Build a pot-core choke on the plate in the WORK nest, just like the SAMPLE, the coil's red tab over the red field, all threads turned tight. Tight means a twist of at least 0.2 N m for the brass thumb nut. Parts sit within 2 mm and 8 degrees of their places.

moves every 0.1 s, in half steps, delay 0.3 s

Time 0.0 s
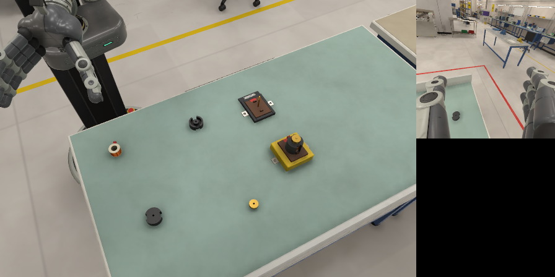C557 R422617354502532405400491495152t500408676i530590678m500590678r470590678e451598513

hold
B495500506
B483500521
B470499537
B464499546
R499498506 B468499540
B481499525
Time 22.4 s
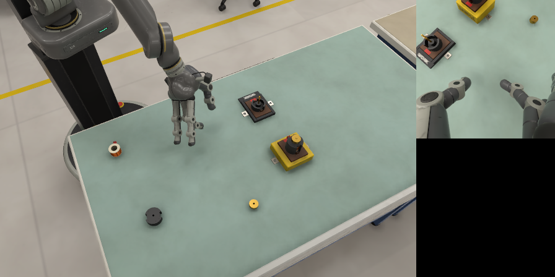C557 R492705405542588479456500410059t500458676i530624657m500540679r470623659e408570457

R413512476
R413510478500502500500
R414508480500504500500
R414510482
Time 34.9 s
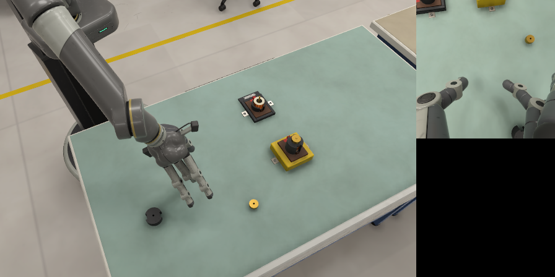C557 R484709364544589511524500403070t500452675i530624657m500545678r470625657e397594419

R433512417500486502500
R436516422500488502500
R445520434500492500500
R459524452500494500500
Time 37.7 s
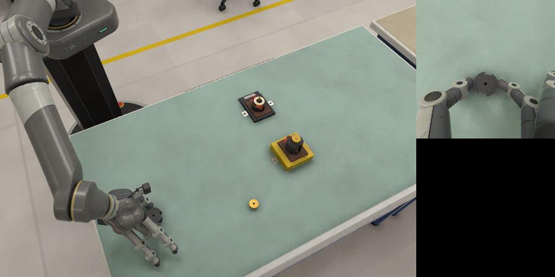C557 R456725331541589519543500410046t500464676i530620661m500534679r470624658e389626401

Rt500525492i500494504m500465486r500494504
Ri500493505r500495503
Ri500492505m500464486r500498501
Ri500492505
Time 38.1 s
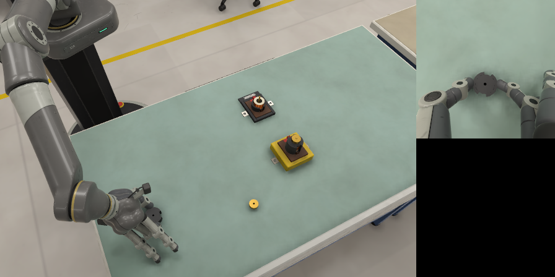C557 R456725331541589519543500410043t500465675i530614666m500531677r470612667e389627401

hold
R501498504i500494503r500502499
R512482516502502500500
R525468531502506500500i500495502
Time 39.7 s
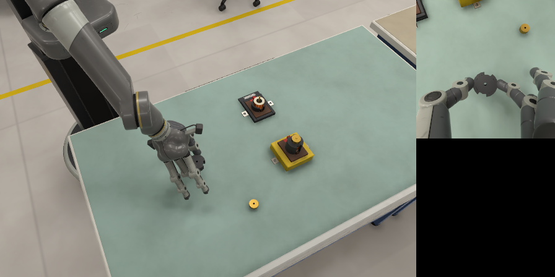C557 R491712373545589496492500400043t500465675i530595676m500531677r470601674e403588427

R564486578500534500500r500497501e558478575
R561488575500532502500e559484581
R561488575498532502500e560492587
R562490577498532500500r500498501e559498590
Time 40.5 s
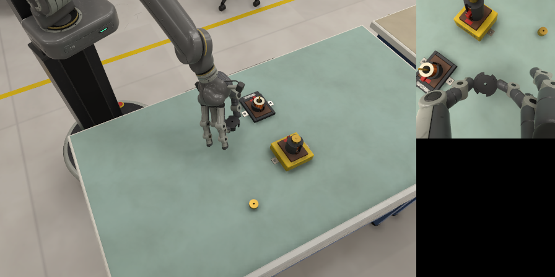C557 R517708405538590477446501416043t500465675i530595676m500531677r470595676e426581457

R563492574498524500500e547528582
R553496564498518500500
R539502549500510500500
R530508534500506500500
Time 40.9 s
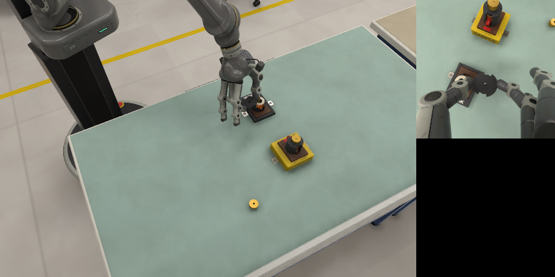C557 R532705422531590470430501429043t500465675i530595676m500531677r470594677e437584476

R516508519
R506502509
hold
hold
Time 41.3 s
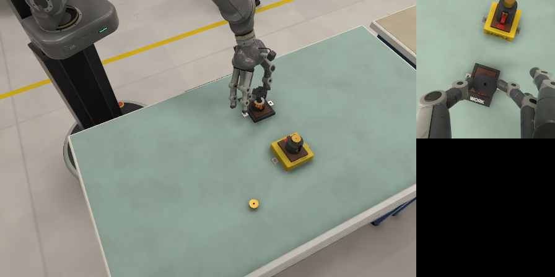C557 R540706432528590467424500435043t500465675i530595676m500531677r470594677e444589487

R500500498
hold
hold
R498500500
R500502500
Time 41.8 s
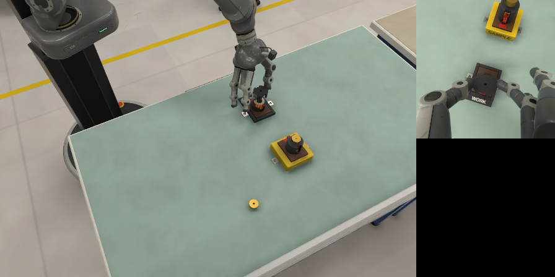C557 R541706432529590467424500434043t500465675i530595676m500531677r470594677e444590488

R500506500
R500508500
R498510500
R500510500
R500508500
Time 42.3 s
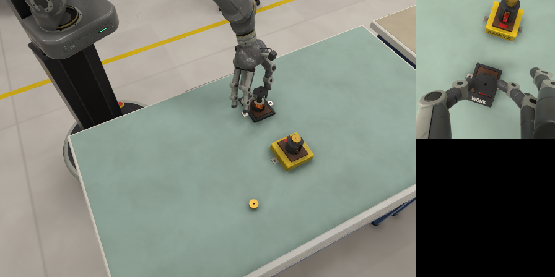C557 R541707433529590467424500434043t500465675i530595676m500531677r470594677e445590488

R500508500
R500510500
R500510498
R500510498
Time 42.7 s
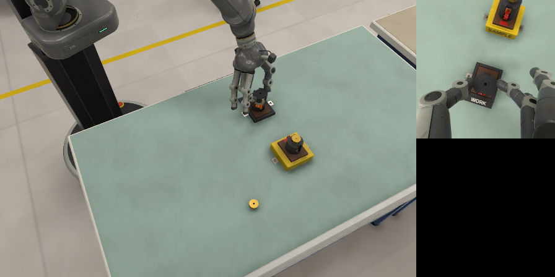C557 R541709433529590467424500435043t500465675i530595676m500531677r470594677e446592488

R498510500
R500510500
R500508500
R500508500
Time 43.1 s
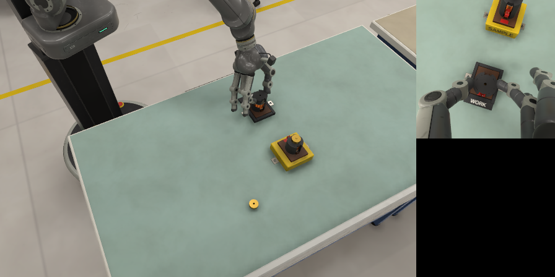C557 R541712432529590467424500435043t500465675i530595676m500531677r470594677e446593488

R500508500
R500510500
R500510500
R498510500
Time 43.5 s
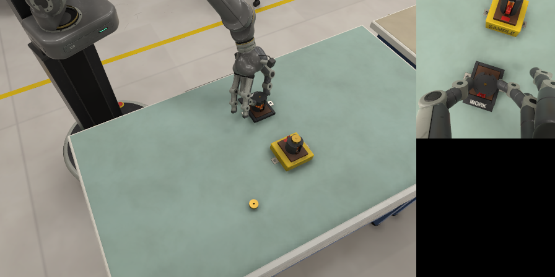C557 R541714432529590467424500434043t500465675i530595676m500531677r470594677e448594488

R498510500m500465487
R500510500
R500508500
hold
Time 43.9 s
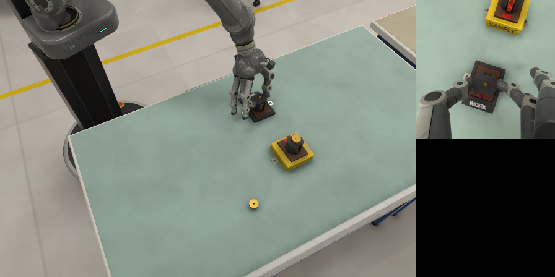C557 R541716432529590467424500434043t500465675i530595676m500531677r470594677e448595488

hold
R500504500t500517495m500474492
R500502500t500505499m500492499
Rt500499500m500501500
R500502498t500498500m500502500
R500500498t500497500m500502500
R500496498t500496500i500502499m500504500r500502499
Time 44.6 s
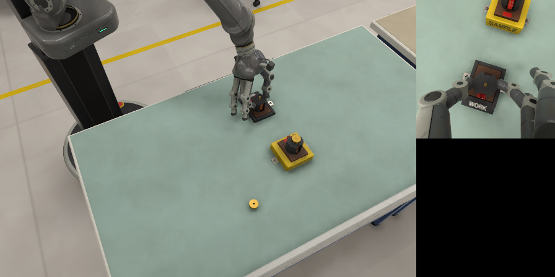C557 R541717433529590467424500435045t500465675i530595676m500533678r470594677e449596488

R498474492500498500500t500494500i500514492m500506500r500516491
R497450484500492500500i500517491m500505500r500517491
R493436469500480500500t500497501i500516490r500517490
R492432453500470500500i500514491m500501500r500516489
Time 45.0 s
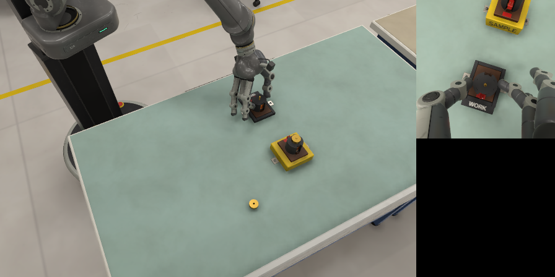C557 R541715432529590467425500434054t500461675i530598674m500537678r470598675e448595487

R493436442500466500500i500512491r500513490
R493442440502466500500i500510492r500509492
R494446444502470500500r500504496
R493452448502476500500r500504496
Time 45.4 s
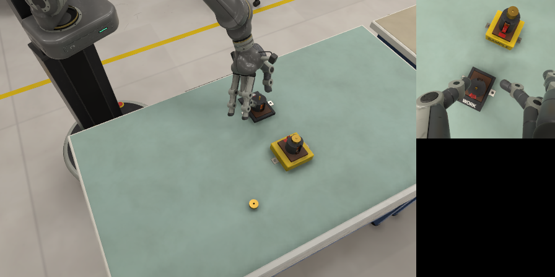C557 R539701423535590473439499421059t500457676i530619662m500540678r470620661e439586475

R495464460502484500500r500503497
R496474470502492500500r500503497
R499486484r500503497
R499496496500500500500r500503497
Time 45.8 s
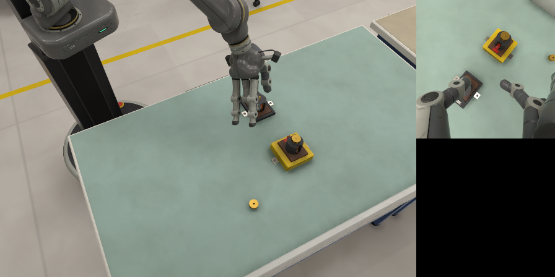C557 R538691413539590479454500411059t500457676i530624657m500540678r470620661e433583465

Rr500503497
R500500500r500503497
Rr500503497
Rr500504497
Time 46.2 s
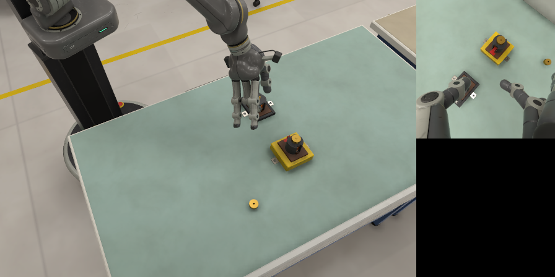C557 R538689410540590481456500410059t500457676i530624657m500540678r470618663e430583461

R500500498
B500500501
Rr500505496 B500500502
R498500498r500505496 B500500503
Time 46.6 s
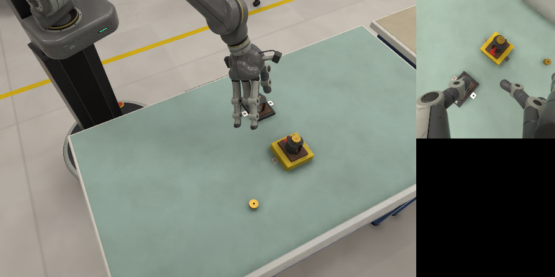C557 R538689410540590481456500410059t500457676i530624657m500540678r470617664e430583461

R497500497r500504496 B500500504
R496498493500502500500 B500500504
R496498491r500503497 B500500505
R494500489r500503497 B500500506
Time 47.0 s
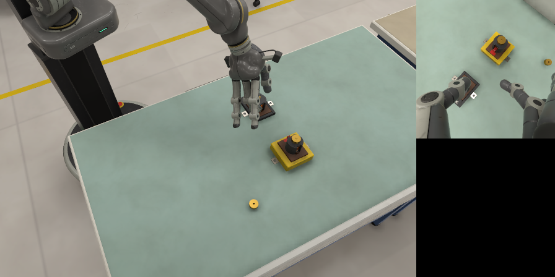C557 R538689410540590481457500410059t500457676i530624657m500540678r470623659e431583461

R494500489500502500500 B500500507
R493500485 B500500508
R492500483500502500500 B500500508
R490500482500504500500r500503497 B500500509
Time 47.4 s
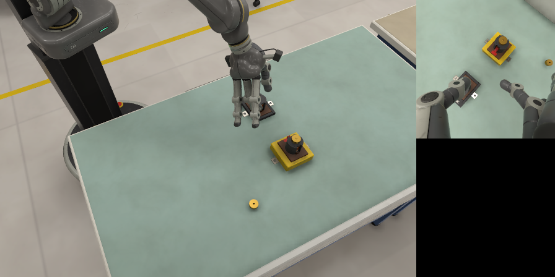C557 R539689411540590481457500410059t500457676i530624657m500540678r470621660e431583462

R487500478500504500500 B500500510
R487498478500504500500 B500500511
R489500476500504500500r500503497 B500500511
R486500472500504500500 B500500512
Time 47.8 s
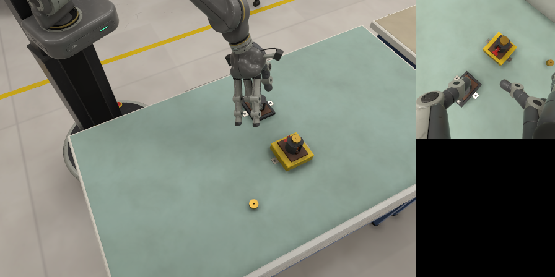C557 R539689412540590481457500409059t500457676i530624657m500540678r470620661e431583463

R485500470500504500500r500503497 B500500513
R485498470500504500500r500506494 B500500514
R483500469500506500500e493500485 B500500515
R482500465500506500500e490500484 B501500515
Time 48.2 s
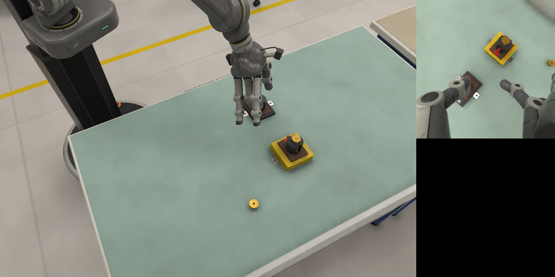C557 R539689413540590482458500409059t500457676i530624657m500540678r470618663e432583463

R482500463500506500500e493500485 B501500516
R481500461500506500500e493500487 B500500517
R480500464500506500500r500503497e493500487 B500500517
R476498458498508500500e493498487 B500500517
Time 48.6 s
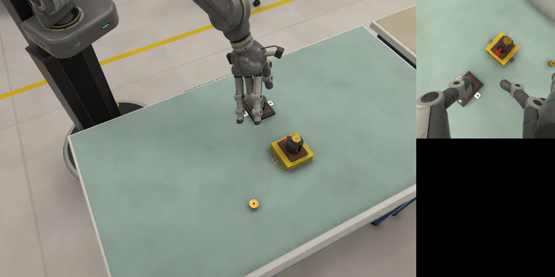C557 R540689414540590482458500409059t500457676i530624657m500540678r470619662e432583463

R478500454498508500500r500503497 B500500518
R478500456500506500500r500503497 B500500519
R476500456500506500500 B500500520
R476500454500508500500r500505496 B500500520
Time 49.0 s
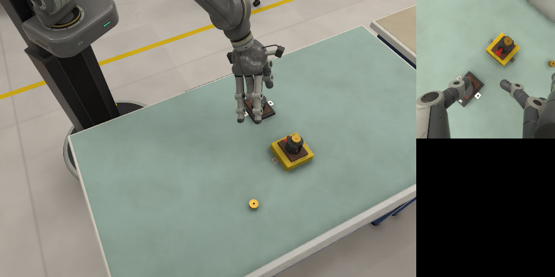C557 R540689414540590481458500409059t500457676i530624657m500540678r470617663e432582464

R475500450500508500500 B500500520
R475500450500508500500 B500500521
R474500448500508500500r500505496 B500500521
R474500448500508500500r500504496 B501500522
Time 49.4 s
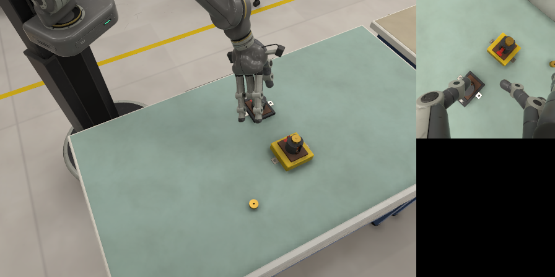C557 R540689415540590482459500409059t500457676i530624657m500540678r470617664e433582465

R472500447500508500500 B501500522
R474500446500508500500r500504496 B500500523
R472498445500510500500 B500500523
R472498445500510500500 B500500523
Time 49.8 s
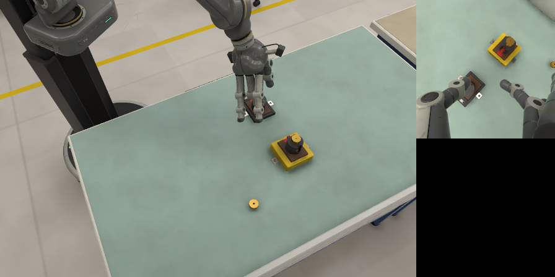C557 R541689416540590482459500409059t500457676i530624657m500540678r470621660e433582466

R471500441500510500500 B500500524
R471502441500510500500 B500500524
R469500441500510500500 B500500524
R470500439500510500500r500505496 B500500524
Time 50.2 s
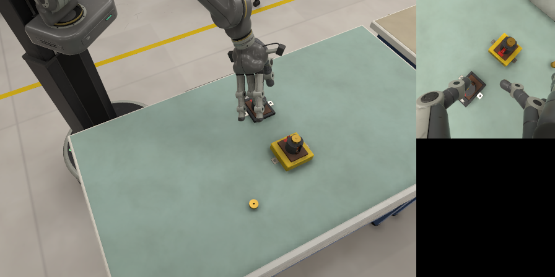C557 R541689416540590482459500409059t500457676i530624657m500540678r470621660e434582467

R470500439498510500500 B500500525
R468500439498508500500r500503497 B500500525
R468498439500510500500 B501500525
R468498437500510500500 B501500524
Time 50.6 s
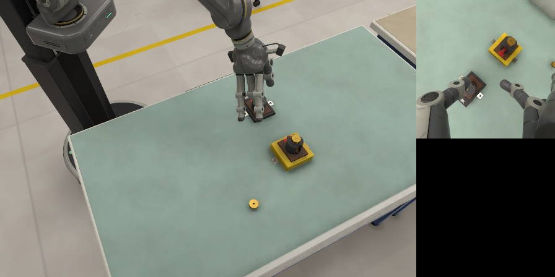C557 R541689416540590482459500409059t500457676i530624657m500540678r470623658e434582468

R469500435500510500500 B500500525
R470500439500510500500 B500500525
R468500439500510500500e488502472 B500500525
R468500437500510500500 B500500525
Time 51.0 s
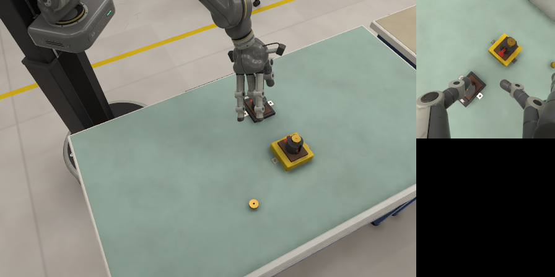C557 R541689416540590482460500409059t500457676i530624657m500540678r470625656e435582470

R468500437500510500500 B500500525
R468498437500510500500 B500500525
R470500437500510500500 B500500525
R469500435500510500500 B500500525
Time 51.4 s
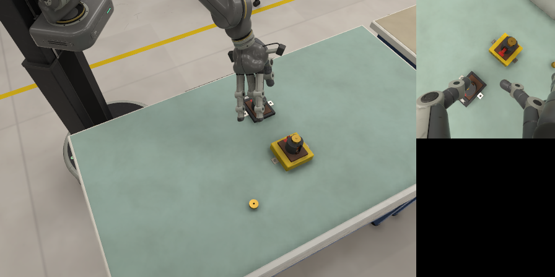C557 R541689417540590482460500409059t500457676i530624657m500540678r470625656e435583470

R468500437500510500500 B500500524
R468500437500510500500 B500500524
R468500439500510500500 B500500524
R470500439498510500500 B501500524
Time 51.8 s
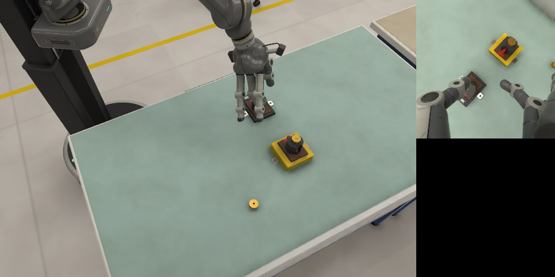C557 R541689416540590483460500408059t500457676i530624657m500540678r470625656e436583471

R470500439498510500500 B501500524
R471500441500510500500 B500500524
R469500443500510500500 B500500523
R469498441500510500500 B500500522
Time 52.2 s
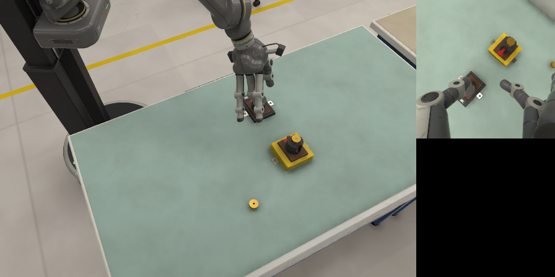C557 R541689416540590482459500409059t500457676i530624657m500540678r470625656e436583472

R471500441500510500500 B500500522
R471502443500508500500 B500500522
R471500443500508500500 B500500522
R472500445500508500500 B500500521
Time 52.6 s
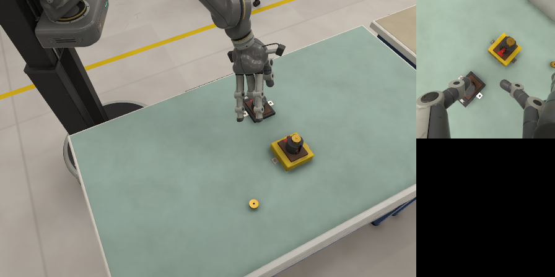C557 R541689416540590482459500409059t500457676i530624657m500540678r470625656e437584474

R472500447500510500500 B500500520
R474500448500510500500e491502477 B500500520
R474500448500508500500 B500500520
R474500448498508500500 B500500519
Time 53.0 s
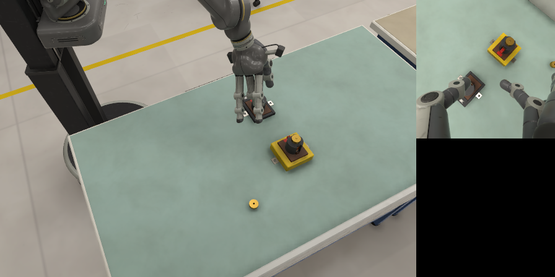C557 R540689415540590482459500409059t500457676i530624657m500540678r470625656e437584474

R475498450498508500500 B500500518
R475498452500508500500 B500500517
R476498454500508500500 B500500517
R478500456500506500500 B500500517
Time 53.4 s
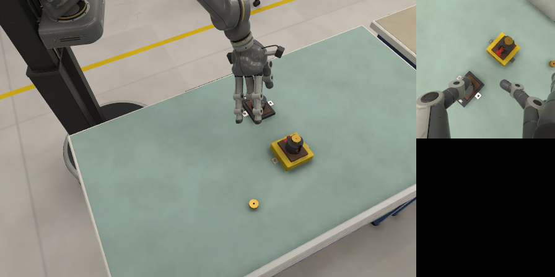C557 R540689414540590482458500409059t500457676i530624657m500540678r470625656e437584474

R479500460500506500500 B500500516
R479500460500506500500 B500500515
R479500460500506500500 B500500514
R481500461500506500500 B500500514
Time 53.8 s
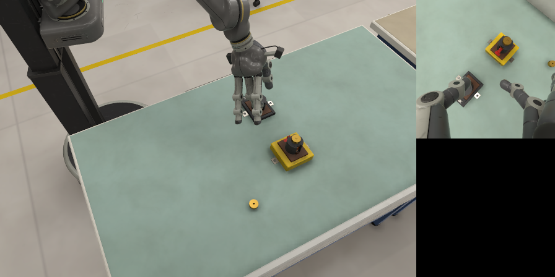C557 R540689414540590482458500409059t500457676i530624657m500540678r470625656e437585475

R482500465500506500500 B500500513
R483500467500506500500 B501500512
R483500467500506500500 B501500512
R483500469500506500500 B500500511
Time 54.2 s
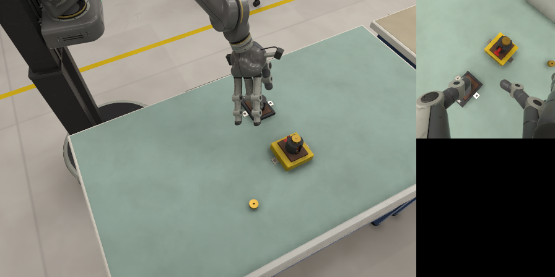C557 R540689413540590482458500409059t500457676i530624657m500540678r470625656e437585475

R483500471 B500500510
R485498470500504500500 B500500509
R489500476500504500500 B500500509
R489500478500504500500 B500500508
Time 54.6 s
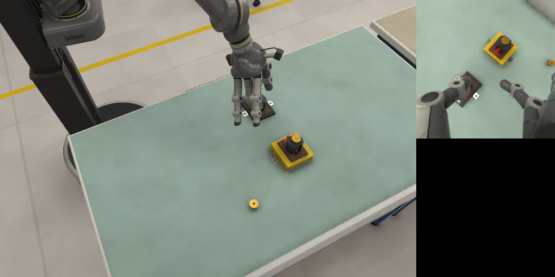C557 R539689412540590481457500410059t500457676i530624657m500540678r470625656e437585475

R487498478500504500500 B500500506
R489500480498504500500 B500500505
R492500483 B500500505
R494500489500502500500 B500500505
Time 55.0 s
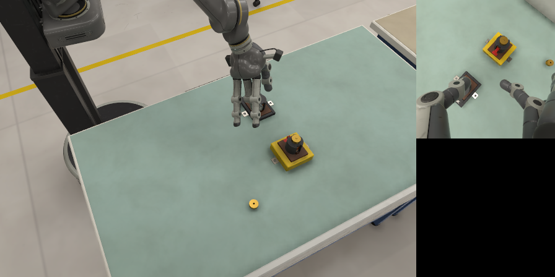C557 R539689411540590481457500410059t500457676i530624657m500540678r470625656e437586475

R494500489 B500500504
R494500489500502500500
R495500489 B500500501
R496500491500502500500
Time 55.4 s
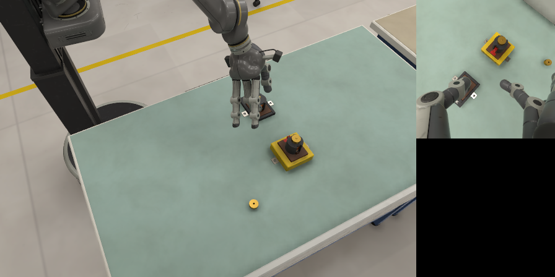C557 R538689410540590481457500410059t500457676i530624657m500540678r470625656e437586475

R498500502500500500500
R500500508
B502500498
R498500502 B503500496
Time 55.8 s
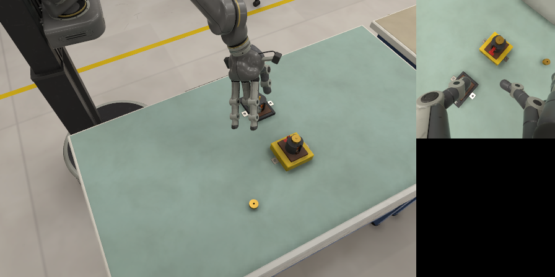C557 R538689409539590481456500410059t500457676i530624657m500540678r470625656e437586475

R496500501 B504500495
R495500505500498500500 B504500495
R493498508 B505500494
R494500511500498500500 B506500492
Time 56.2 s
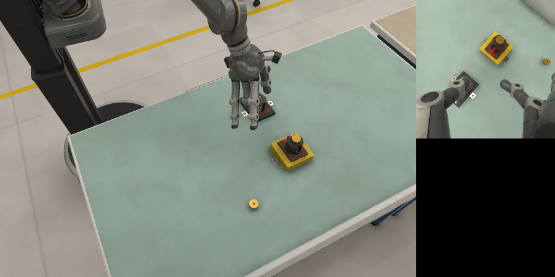C557 R538689409539590480456500410059t500457676i530624657m500540678r470625656e437585475

R494500511500498500500 B507500491
R495500513500496500500 B508500491
R493500516 B509500490
R494500518500496500500 B509500489
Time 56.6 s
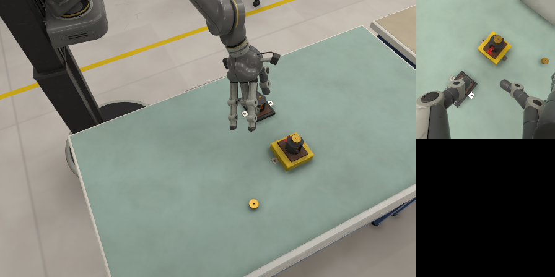C557 R537689408539590480455500411059t500457676i530624657m500540678r470625656e438584475

R494500520500496500500 B510500488
R494498520500496500500 B511500487
R495498524502494502500 B511500486
R493500526502494502500 B512500485
